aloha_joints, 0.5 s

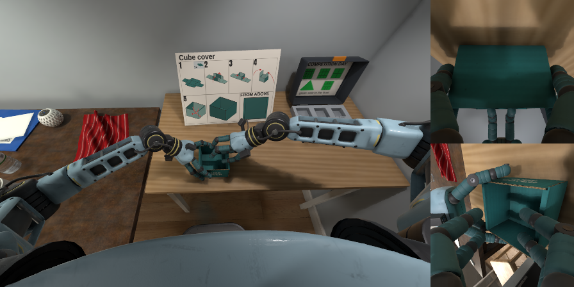R joints 72 56 -98 119 -84 35 -37, 387 -37 98, 3 70 -71, -3 -71 -71, 44, tips 19 -31 131, 19 29 131, -19 29 131, -19 -31 131. L joints 38 44 -65 109 -101 55 47, 389 16 45, -2 -66 -75, 100 -4 1, 112, tips 18 66 131, 19 -66 131, -19 -66 131, -19 66 131. Torso joints 672. Base. Head -4 58. Camera 121 -5 598, 53 -4 -85, -7 -100 0
[0.659, 0.763, -1.130, 1.911, -1.770, 0.960, 0.814, 1.00, 0.018, 0.066, 0.131, 0.019, -0.066, 0.131, -0.019, -0.066, 0.131, -0.019, 0.066, 0.131, 1.263, 0.983, -1.718, 2.080, -1.471, 0.609, -0.647, 0.39, 0.019, -0.031, 0.131, 0.019, 0.029, 0.131, -0.019, 0.029, 0.131, -0.019, -0.031, 0.131, 0.672, 0.000, 0.000, 0.000, -0.069, 1.012]

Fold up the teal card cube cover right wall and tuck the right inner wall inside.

[0.660, 0.763, -1.129, 1.912, -1.771, 0.961, 0.816, 1.00, 0.018, 0.066, 0.131, 0.019, -0.067, 0.131, -0.019, -0.067, 0.131, -0.019, 0.066, 0.131, 1.283, 1.004, -1.697, 2.112, -1.455, 0.628, -0.632, 0.41, 0.019, -0.032, 0.131, 0.019, 0.032, 0.130, -0.019, 0.032, 0.131, -0.019, -0.032, 0.131, 0.672, 0.000, 0.000, 0.000, -0.069, 1.011]
